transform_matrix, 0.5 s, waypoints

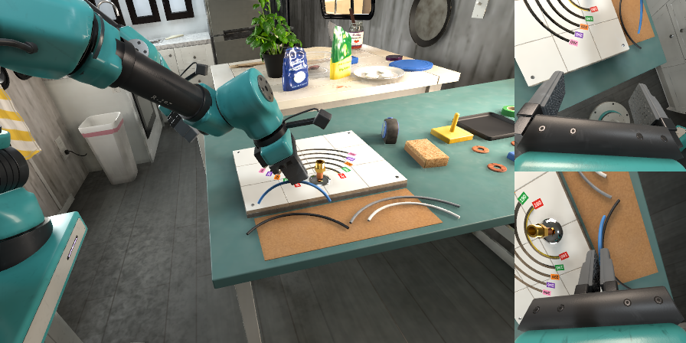R 735 -64 996, 43 -12 -90, -28 -96 0, 5. L 566 144 1049, 51 -46 -73, -56 -82 12, 94. Camera 572 -525 1327, 14 83 -54, 97 -23 -10
right matrix: 0.861 -0.276 0.428 0.735 -0.247 -0.961 -0.122 -0.064 0.445 -0.001 -0.896 0.996; gripper: 0.005
left matrix: 0.652 -0.561 0.510 0.566 -0.348 -0.819 -0.455 0.144 0.673 0.119 -0.730 1.049; gripper: 0.094

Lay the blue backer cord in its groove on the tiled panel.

right matrix: 0.890 -0.117 0.441 0.803 -0.105 -0.993 -0.050 0.019 0.444 -0.002 -0.896 1.012; gripper: 0.007
left matrix: 0.652 -0.561 0.510 0.566 -0.348 -0.819 -0.456 0.144 0.674 0.120 -0.729 1.049
